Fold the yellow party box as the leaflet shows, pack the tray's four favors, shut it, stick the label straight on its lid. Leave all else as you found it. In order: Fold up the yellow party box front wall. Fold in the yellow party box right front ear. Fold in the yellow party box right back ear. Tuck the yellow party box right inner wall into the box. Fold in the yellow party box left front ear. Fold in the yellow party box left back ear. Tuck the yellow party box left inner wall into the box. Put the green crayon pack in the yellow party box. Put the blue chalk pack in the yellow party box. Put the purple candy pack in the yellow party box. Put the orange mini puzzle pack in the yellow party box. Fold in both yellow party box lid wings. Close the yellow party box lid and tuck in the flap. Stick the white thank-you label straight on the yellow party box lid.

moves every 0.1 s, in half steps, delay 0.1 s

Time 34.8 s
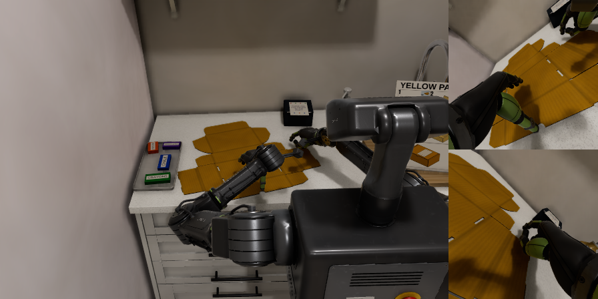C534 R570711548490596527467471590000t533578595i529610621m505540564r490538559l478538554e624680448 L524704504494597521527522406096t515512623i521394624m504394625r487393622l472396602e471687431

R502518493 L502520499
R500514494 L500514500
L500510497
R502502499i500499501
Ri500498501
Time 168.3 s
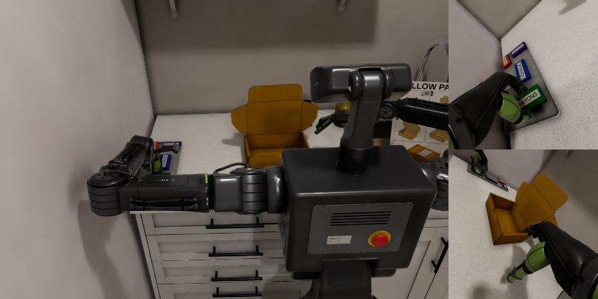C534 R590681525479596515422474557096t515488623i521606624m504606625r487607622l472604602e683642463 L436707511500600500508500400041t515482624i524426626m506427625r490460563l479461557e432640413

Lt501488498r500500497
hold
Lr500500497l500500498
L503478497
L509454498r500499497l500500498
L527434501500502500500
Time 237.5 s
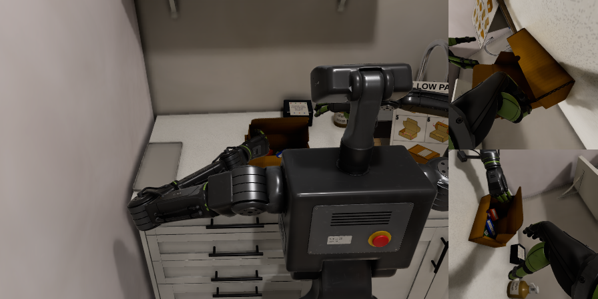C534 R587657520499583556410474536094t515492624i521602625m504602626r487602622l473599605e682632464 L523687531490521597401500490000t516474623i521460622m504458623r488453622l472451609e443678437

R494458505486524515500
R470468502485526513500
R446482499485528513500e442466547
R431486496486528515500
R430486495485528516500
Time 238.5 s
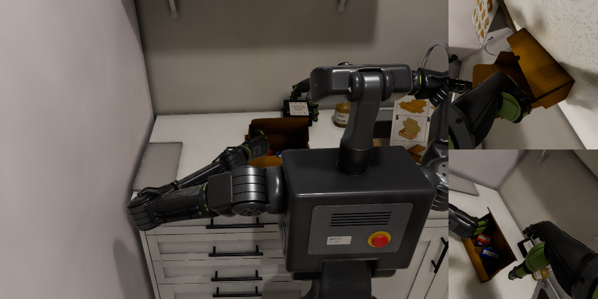C534 R559647520496595531449472581094t515492624i521602625m504602626r487602622l473599605e653619483 L523687531490521597401500490000t516474623i521460622m504458623r488453622l472451609e443678437

R430526486491518511500 Li498507496
R430536483492516509500 Lt505489498
R436536484492514509500 Li499506497
R461520488495508507500 Li499505497
R488506495
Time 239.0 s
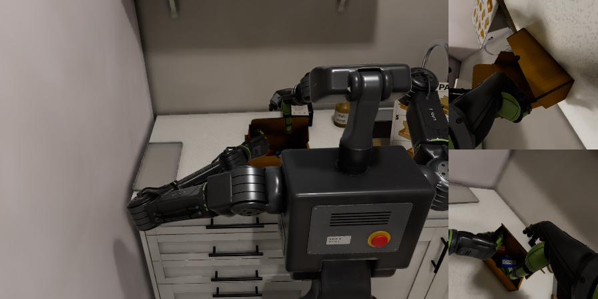C534 R541654517492597523465476590094t515492624i521602625m504602626r487602622l473599605e632619489 L523687531490521597401500490000t516473624i520460622m504458623r488453622l472451609e443678437

hold
Li499505497
Lt505488497
hold
Lt504489497i500505497
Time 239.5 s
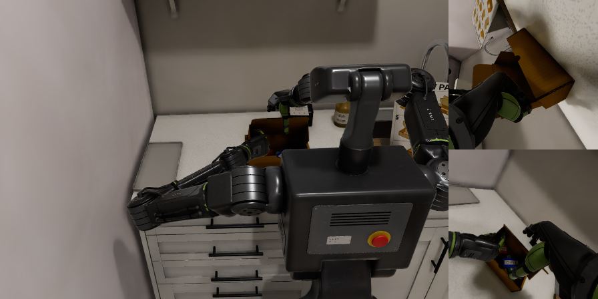C534 R540655517491597523465476591094t515492624i521602625m504602626r487602622l473599605e630619490 L523687531490521597401500490000t516473624i519460622m504458623r488453622l472451609e443678437

R503498497
R505506496 Lt504490498i500505498
R505516493
R505524490500502500500 Lt503491498
R505528490 Lt503492498
R503522492 Lt502496499i501503499
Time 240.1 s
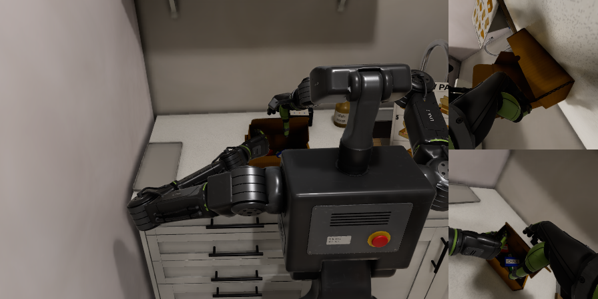C534 R541659515491597523466476591094t515492624i521602625m504602626r487602622l473599605e630622490 L523687531490521597401500490000t516473624i518459622m504458623r488453622l472451609e443678437

R502508496 L497498500t501500500i500499500m500499500
L495498497500502500500t500502500i499496501m500497500r500497500l500497500
L495496497t501503500i498494501m499495500r500495500l499495500
L493496498497502500500t500509500i497480502m499486501r499480502l500487500
L493494498t500508500i498472501m500482501r500485500l500484500
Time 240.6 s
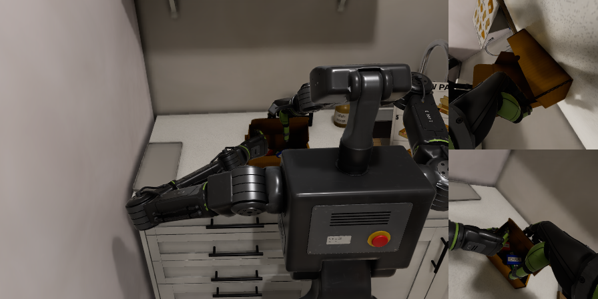C534 R541661515491597523466476591094t515492624i521602625m504602626r487602622l473599605e630622491 L522687531491521597400500491005t516476624i518458622m504454623r488449622l472447609e442676436

L495494497t499502500i501474500
L496494495500502500500t499495501i503487501m501488502r501494498l500492500
L495496497t499492501l501495500
L495496497500502500500i503501501m500496501r500497500
L495494485494502500500t500496500m500498500
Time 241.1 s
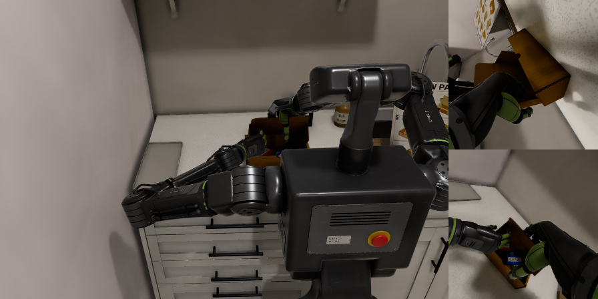C534 R541661515492597523466476591095t515492624i521602625m504602626r487602622l473599605e630622491 L520686530492523597400500492029t515476625i519432625m504434625r488433621l472431610e440673435

L497490466486504499500i501501501
Ri501499501 L498488452482504500500
L498490449480504498500
L500490450480504498500
L500490450479506500500
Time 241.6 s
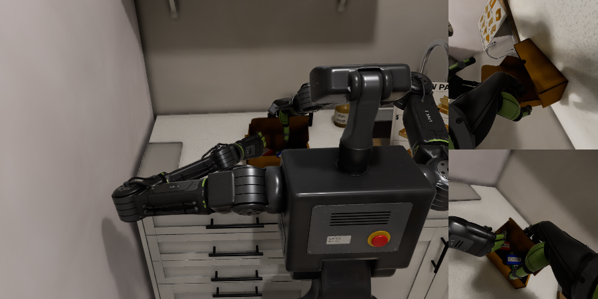C534 R541661515491597523466476591095t515492624i521602625m504602626r487602622l473599605e630622491 L519685521496536593400500495026t515474625i521433626m504433625r488432622l473430609e435661431

L500492463484504500500
L500494482
hold
hold
hold
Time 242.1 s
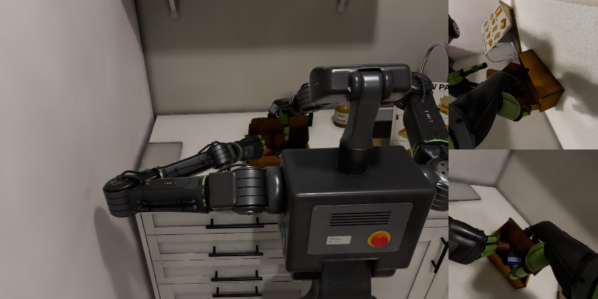C534 R541661515491597523466476591095t515492624i521602625m504602626r487602622l473599605e630622491 L518684514498544590400500498026t515474625i521433626m504433625r488432622l473430609e434656428

hold
Ri500499500
R502498496 L503496497
hold
Ri500498500
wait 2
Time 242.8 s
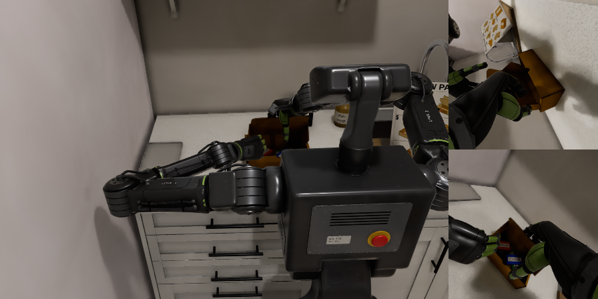C534 R540661515491597523466476591094t515492624i521601625m504602626r487602622l473599605e630622491 L518684515498544590400500498026t515474625i521433626m504433625r488432622l473430609e434656428

Ri500499501 L489496499489504502500
L472492501477506501500
L464488501473506499500
L463488500470508499500
L463488500469508500500
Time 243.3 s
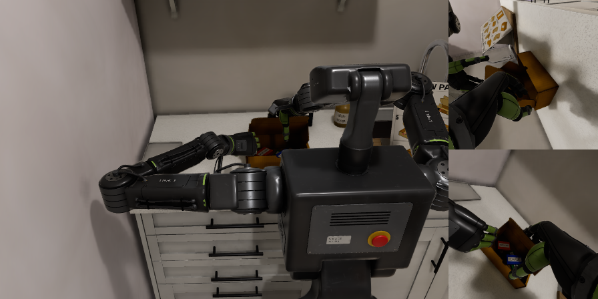C534 R540661515491597523466476591095t515492624i521602625m504602626r487602622l473599605e630622491 L512683515501557582400499502026t515474625i521433626m504433625r488432622l473430609e433650427

R503498497 L464488501470510499500
L464488501469510500500
L464488501469508500500i500499500r500499500e502498517
L469486522470504499500t500512500i500487500m500488500r500489500l500489500e508506540
L476486552470498499500t500524500i500476500m500479501r500476500l499477498e519522571
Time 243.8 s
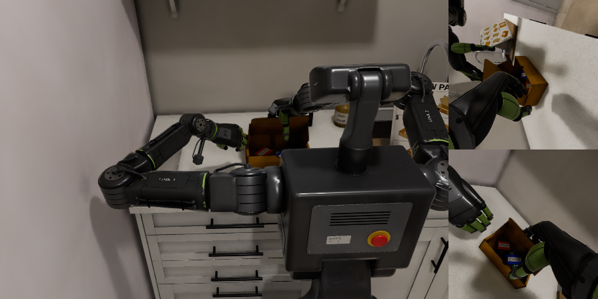C534 R540661515491597523466476591094t515492624i521602626m504602626r487602622l473599605e630622491 L502681516506578563400500509027t515474625i521432626m504433625r488432622l473430610e433648428

Ri500498500 L483488575470494499500t500528500i500473500m500473500r500476501l499475496e532526599
L482488584470494499500i500482499r500483500l500483496e539518601
L482488581470494499500r500491499
L482486581470492499500
Ri500499500 L496494582472492501500m500499500
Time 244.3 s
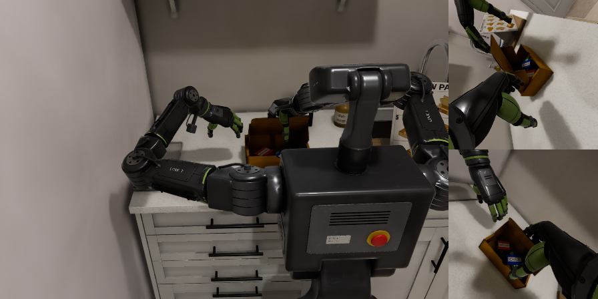C534 R541661515492597523466476591094t515492624i521601625m504602626r487602622l473599605e630622491 L496679536506592539400504505085t515503625i521404625m504404625r488404622l472402606e442653452

L519506589472492501500m500499500
L532512583473492499500
L531510563480494501500
Ri500499501 L522506547486494502500
L518506543487496500500
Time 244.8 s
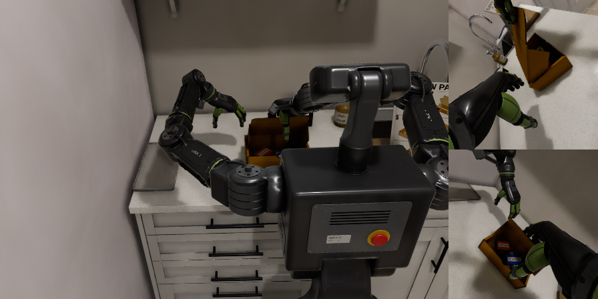C534 R541661515491597523466476591094t515492624i521602625m504602626r487602622l473600605e630622491 L501681557504599515400504498086t515504625i521403625m504403625r488403622l472402606e467649480

L523506539487496500500
L548512525490496501500
L572518507493498501500
L582520501496498501500
L584518499497498500500e530510511
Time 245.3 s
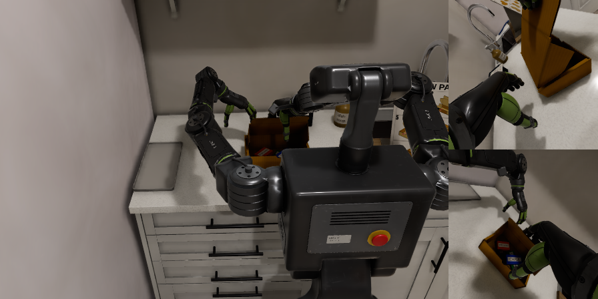C534 R541661515491597523466476591094t515492624i521602626m504602626r487602622l473600605e630622491 L515685563504600506400504495086t515504625i521403625m504403625r488403622l472402606e483647488

L585520498497498500500
L585520498496498501500
L587520500494498500500
Ri501499500 L579518500
L551510498497500500500
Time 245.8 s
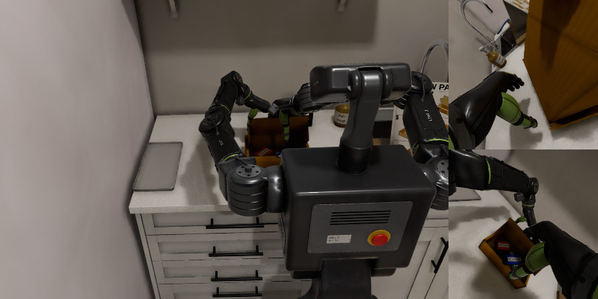C534 R541661515491597523466476591094t515492624i521602626m504602626r487602622l473600605e630622491 L535691563504600502400504494086t515504625i521403625m504403625r488403622l472402606e491649491

hold
hold
Ri500499500
hold
L502498496
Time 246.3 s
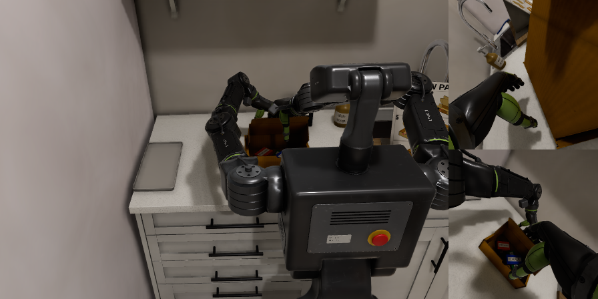C534 R541661515492597523466476591094t515492624i522602625m504602626r487602622l473600605e630622491 L539692563504600502400504494086t515504625i521403625m504403625r488403622l472402606e496650492

hold
Ri499500501 L502498493
hold
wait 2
L502498496
R501508492499500498500i500498501 L499506490
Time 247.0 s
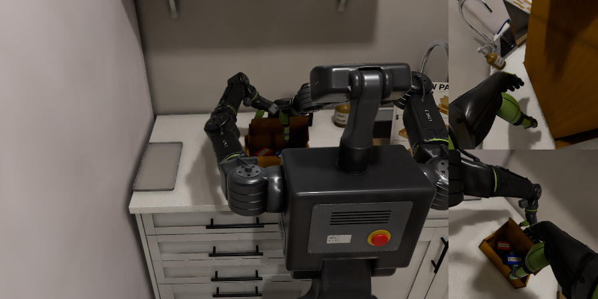C534 R541661515491597523466476591095t515492624i521602625m504602626r487602622l473600605e630622491 L539692563504600502400504494086t515504625i521403625m504403625r488403622l472402606e495650492

R500526482495500497500 L499518477
R499540477489500496500e493514504 L497522471500498500500
R498548483485500495500e494518505 L496516477
R499550493481500493500i501499500e492524507 L497508484
R500552503477500491500i501500500e491528508
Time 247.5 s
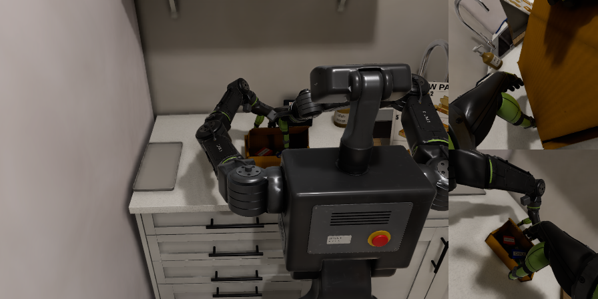C534 R540669511494599515465484592094t515492624i520600626m504602626r487602622l473600605e628625492 L538696558504600502400504493085t514503625i521403625m504403625r488403622l472402606e487655489

R502552509474500491500
R499550511471500488500i500504499
R499546514468500488500i500505498 L502500496
R499540517468500488500i500506498 Lt502500500
R500530516475500490500i500506497 Li501500501
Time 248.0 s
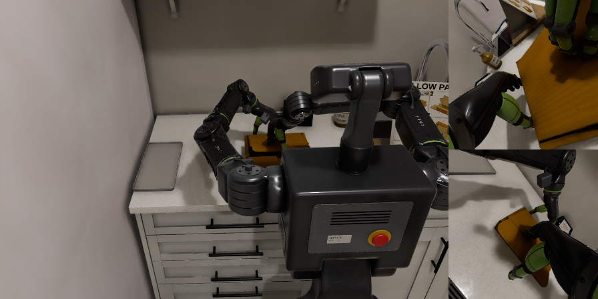C534 R540681513503600492465509593092t515492624i521598627m504602626r487602622l473600605e624631493 L538696558504600501400504493085t514503625i520403625m504403625r488403622l472402606e487655489

R501514507488500495500i500508497 Lt503500500
Ri500505498 Li502500500
Ri500503499
Rm500502499 Lt501497500i501500500m500501500
R502500509501500502500 Lt501492501i500503501m500502500
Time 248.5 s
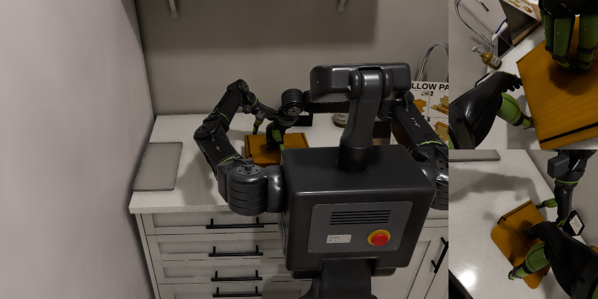C534 R540685514508598481465521591093t515492624i521599626m504601626r487602622l473600605e622634493 L538696558504600501400504493086t514503624i521403625m504403625r488403622l472402606e487655489

R502502524504500502500i500503499m499502500 Lt501493501i500502501
R502502533508500503500 Lt501497501i500502500m500501500
R502500530514500507500i500503499 Lt501500500
R503500521521500509500m500501500 Lt501501500i500501500m500499500
R502500509526500509500e520498499 Lt501501500
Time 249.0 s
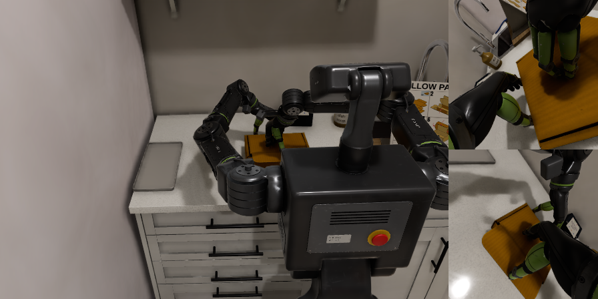C534 R540686521505599487465514593094t515492624i521599626m503603625r487602622l473600605e623635494 L538696558504600501400504493080t514499625i521403626m504405625r488403622l472402606e487655489

R503500500530500511500m501500500e520498499 Lt501501500
R503498495532500512500m501499500 Lt501501500
R502498493525500510500 Lt501501500i501500500
R502498496514500507500t500504501m500499500
Lt501502500
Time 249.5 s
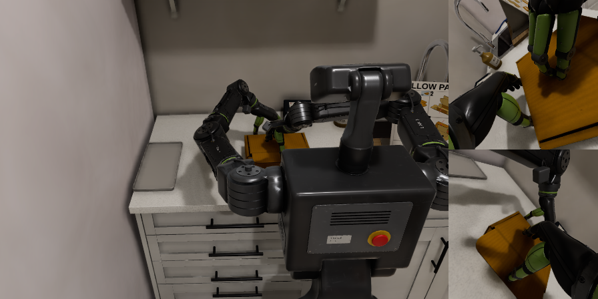C534 R540686522496599511465488593096t515489623i521599626m504602625r487603622l473600605e628635493 L538696558504600501400504493082t514500625i520403626m504404625r488403622l472402606e487656489

R502500499t500505502
Rt500506502
R502506496 Lt501499500i500501500
R501518492504500502500t500506502 Lt501497500i500502500
R502526490511500504500
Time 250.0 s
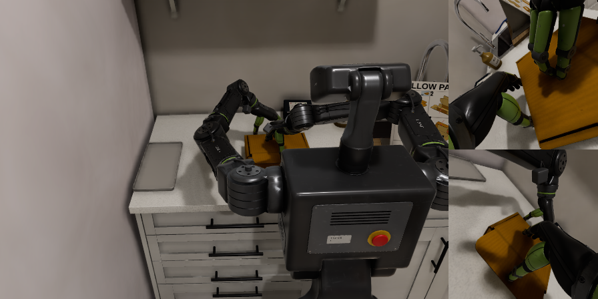C534 R540686522495599513465486593095t515490624i521599626m504602625r487602622l473600605e628636493 L538696558504600501400504493083t514501625i520403625m504404625r488403622l472402606e487656489

R503524492519500507500t500505501 L500500494
R505518493523500509500 Lt501500500i501500500
R503518495523500509500 L500498494t502501500
R505520496523500509500e503522500 Lt502502500
R505522496523500509500t502503501
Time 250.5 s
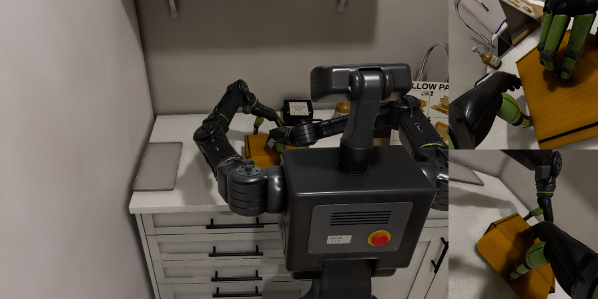C534 R540692521489595530466468589092t513493624i521599626m504602625r487603622l473600605e629642494 L538696558504600502400504493081t513500625i520403625m504404625r488403622l472402606e486656489

R505518488523500509500
R503514473519500507500t503501500
R501508465505500503500t504498499 Lt502502500
R497500469489500496500t505493498
R497492481481500493500t504493498
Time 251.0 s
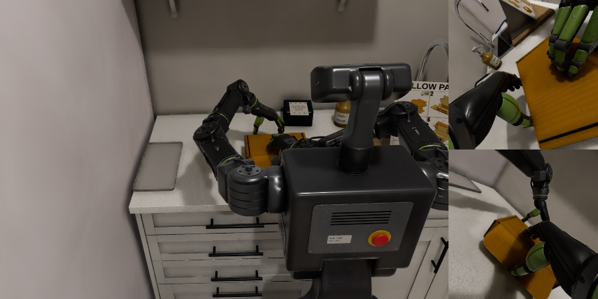C534 R540694517484590542468456584086t514499625i521599626m504602625r487602622l473600605e629646493 L538696558504600501400504493082t514501625i520404625m504404625r488403622l472402606e486656489

R498490494479500491500t503492499e496476501
R500488506481500493500
R499488508481500493500t498499500
R500490513485500495500
R501490520496500498500i500503499
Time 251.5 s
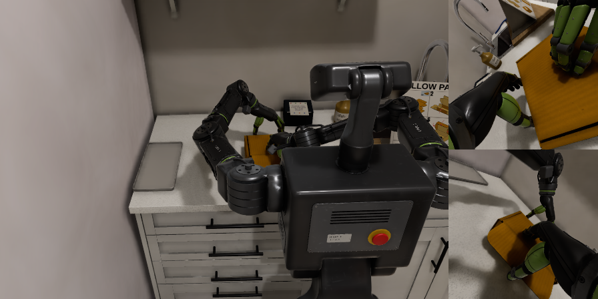C534 R540693516490597524465474590095t517490624i521599626m504602625r487602622l473600605e628641494 L538697557504600501400504493083t515502625i521404625m504404625r488403622l472402606e486655488

R504486526511502504500t498502501
R506476519522502507500i500504498 Lm500499500
R506468513530500511500t497509503
R506466513532500512500t496513504i500503499e509498498
R507470518529500512500t496516505i500503499 Le501498502
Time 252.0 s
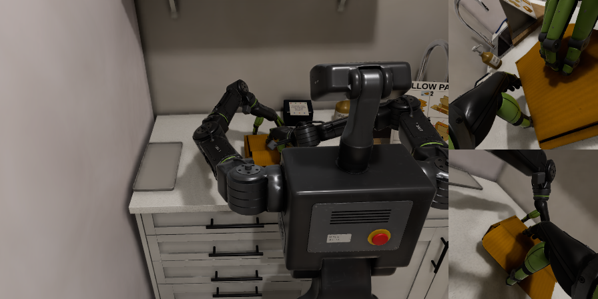C534 R540687521486592536467461586096t517482621i521599626m504602625r487603622l473600605e630641493 L538697558504600502400504493084t514502625i519404625m504403625r488403622l472402606e486656489

R507474523525500510500t495518505i500503499 L502498493500500500500
R505478530519500507500t495519505 L503498495
R504490536t496517504
R503494537506500500500t497514503
R501496536
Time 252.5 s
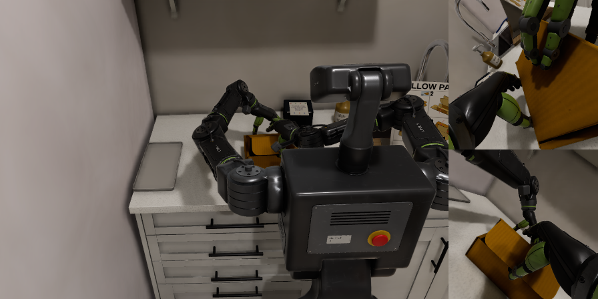C534 R540683527481585549470448580092t514494625i521599626m504602625r487602622l473600605e632641493 L538697558504600502400504492084t513502625i519404625m504403625r488403622l472402606e486655489

R502496527501500502500t498507501
R502496514t499505501
Rt500503500
Rt500501500
Rt501500500
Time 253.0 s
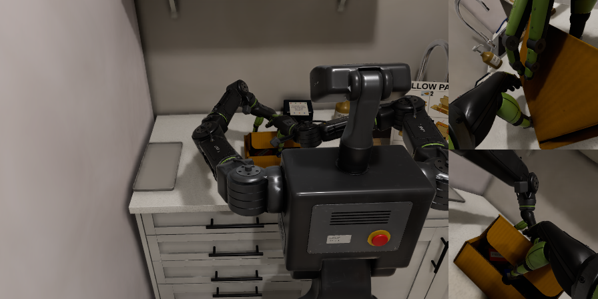C534 R540683533481585549470447579087t513498626i521599626m504602625r487602622l473600605e633641493 L538697558504600502400504492084t514502625i520404625m504403625r488403622l472402606e485655488

R503494485t501499500
R503486461503500500500t501499500e497490500
R503472439502500499500t501499500e492478499
R501458428495500497500e489468499 Li501499500
R502450443489500496500t500498499i500493499m500488500r500488500l500490504e493464498
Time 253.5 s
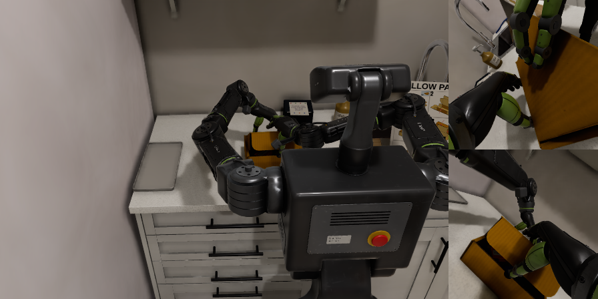C534 R540680526481585550470447579090t515495625i521599626m504602625r487602622l473600605e632639493 L538697558504600502400504492084t514502625i520404625m504403625r488403622l472402606e485656488

R500446479485500495500t500497499
R500448503482500492500i500492499m500488500r500488500l500488503
R499448511482500492500i500492499m500488500r500488500l499496500
R499458511486500496500i500489500m500489500r500489500l499499499
R501478510493500498500i500490500m500495500r500495500l499502499
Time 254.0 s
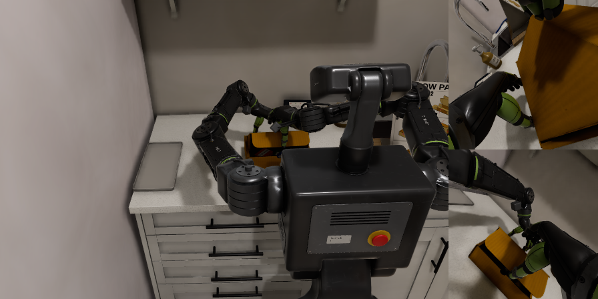C534 R540667520486592538467460585081t515492624i521590625m504588625r487588622l473584611e631629492 L538697558504600501400504492084t515502625i521403625m504403625r488403622l472402606e486655488

R502496509496500498500i500495500m500496500r500497500l499503498
R504500507t500504501i501500500m500499500l499500498
R502502509t500510502i500498500m500497500
R502502509497500500500t500511500i500499500m500499500l499503498
R501502507t500510499l500500499
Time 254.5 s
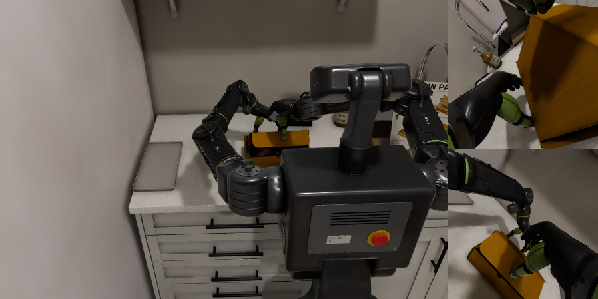C534 R540665523487593534467464587070t515495625i521581625m504580625r488581622l473582610e631628492 L538697558504600502400504492084t515502625i521403625m504403625r488403622l472402606e486655488

R502500509t500506499e502494499
R502500506500500500500t500509499e502494499
Rt500503500i500498500m500499500
Rt501509500i500494499m500497499
Rt500502500i500499500m499500500
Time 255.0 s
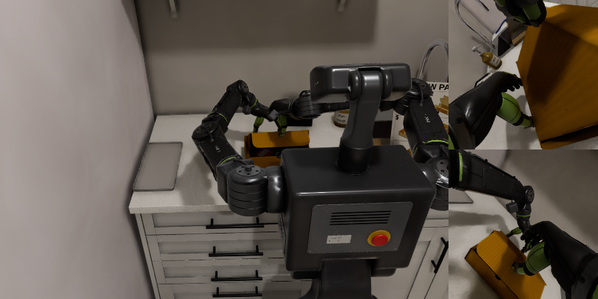C534 R540666525488594532466465588055t515510624i521579625m504579625r488580622l473582609e631627492 L538697558504600502400504493084t515502625i521403625m504403625r488403622l472402606e485655488

Rt500509500i500498500m500499500
R503506495t500502500i500503501m500502501 L502498496
R504520489t500501500i500502500
R504532486 L502498493
R505534485500498500500m500501500 L501498492500498500500
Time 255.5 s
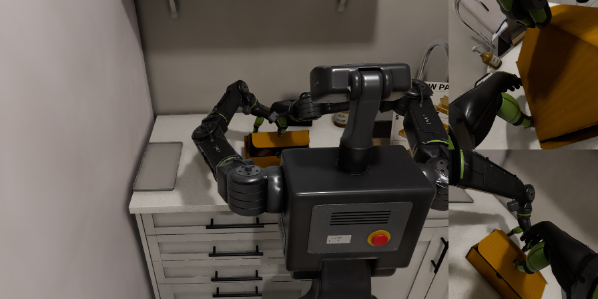C534 R540668524488594532466465588048t515515624i521578626m504579626r488580622l473582609e632629492 L538697557504600502400504492084t515502625i521403625m504403625r488403622l472402606e485655488

R505528488508498503500
R505522493521500509500
R506516500528500511500
R505516509528500511500
R501516520
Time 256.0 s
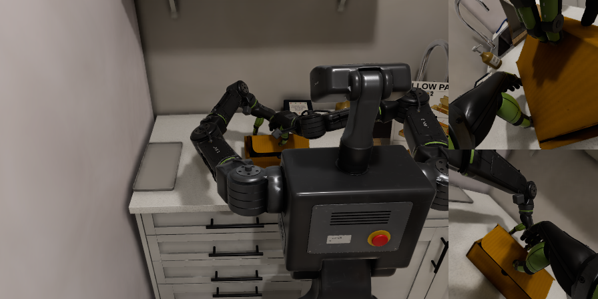C534 R541675523483589543468454583050t515514624i521579625m504580626r488580622l473582609e633635493 L538697557504600501400504492084t514502625i521403625m504403625r488403622l472402606e484656488

R499516530496500498500t499501500e500502500
R499514535479500491500
R497510534471500488500t499503500
R498512523477500491500
R501520504t498505500
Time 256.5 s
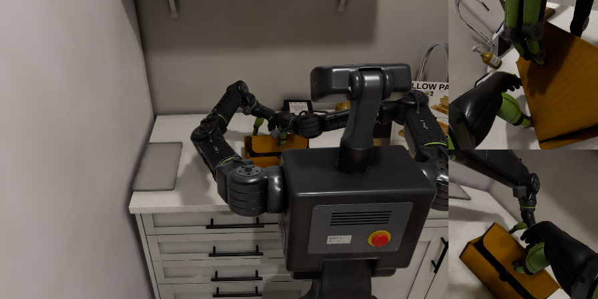C534 R541679530486592538467460585053t516511624i521579625m504580626r488580622l473582609e632636493 L538697557504600502400504492084t514502625i520403625m504403625r488403622l472402606e484656488

R503526492504500502500t498506500
R504526486511500504500t498507500
R504524486515500505500t498507500e503520500
R504524486515500505500t498507499 Le503496503
R504518489511500504500t498507499
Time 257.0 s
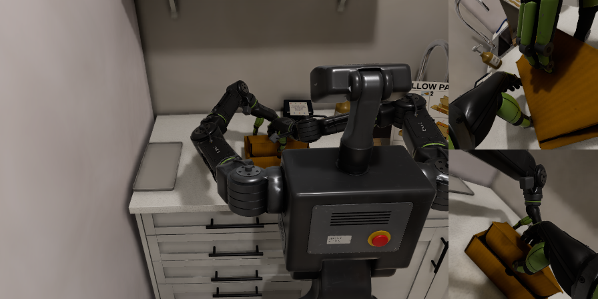C534 R541685528485591539467459585052t515512625i521579625m504580626r488580622l473582609e632640493 L538697557504600502400504492084t514502625i520403625m504403625r488403622l472402606e484656488

R502506496505500503500
L502502496
hold
Rt499504500
R500496503495500497500
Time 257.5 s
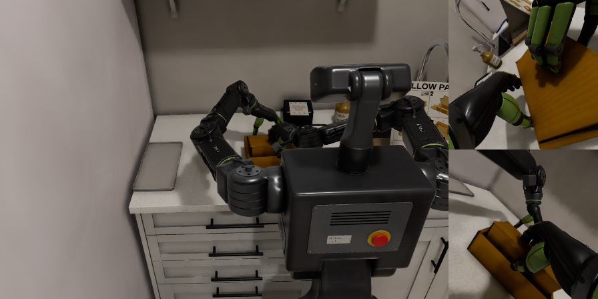C534 R541688527483589543467454583049t515515624i521579625m504580626r488580622l473582609e632641493 L538697557504600502400504491084t514502625i520403625m504403625r488403622l472402606e484655488

R495490504484500493500
R493484504475500490500t499503500
R491484502471500488500
R492490497471498488500t500505500
R495500488470498489500
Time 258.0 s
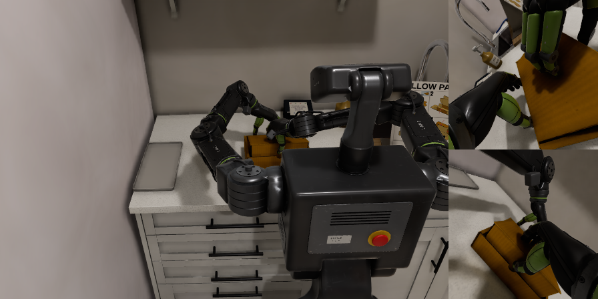C534 R540685527491597523465475590053t514512625i520580625m504581626r488580622l473582609e629636493 L538697557504600501400504492084t514503625i520403625m504403625r488403622l472402606e484655488

R496510483470498489500t500505500r500496500l500497500 Lt501499500
R497520481474498491500t501506499i501496500m500497499r500494500l500495500 Lt501499500
R498524483481498493500t501506499i501495500m500495499 L502498496501500502500
R500526487488498495500t501504500i500495500r500503500l500503500
R501520492t500501500i500496500m500498500
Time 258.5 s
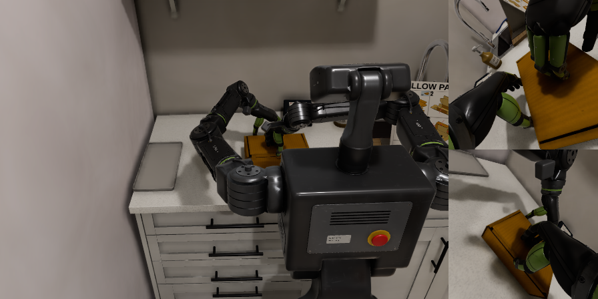C534 R539689524498600505463494593045t515520624i521580625m504579625r488575622l473577609e627636493 L538697557504600502400504492084t514502624i521403625m504403625r488403622l472402606e484655488

Rt500494500i500499500m500501500 Lt501500500
R502502496t500494500i501500500
hold
R502502496
R500502494506502500500 L502498499
